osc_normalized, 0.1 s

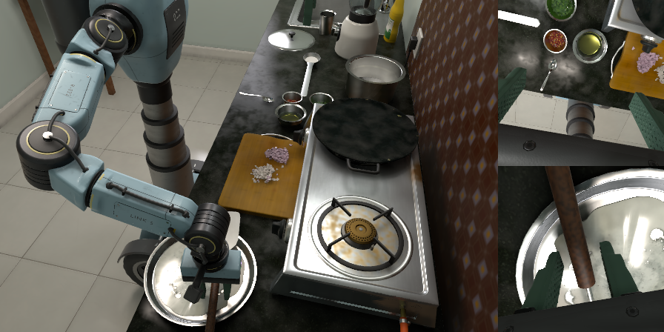R 373 -585 30, 1 -5 -100, -99 -17 0, 40. L 457 104 358, 0 0 -100, 0 -100 0, 110. Camera 529 -942 774, -16 70 -70, 97 23 0

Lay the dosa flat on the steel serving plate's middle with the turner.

[-0.002, -0.002, 0.090, 0.000, 0.000, 0.000, 0.27, 0.000, 0.000, 0.000, 0.000, 0.000, 0.000, -1.00]
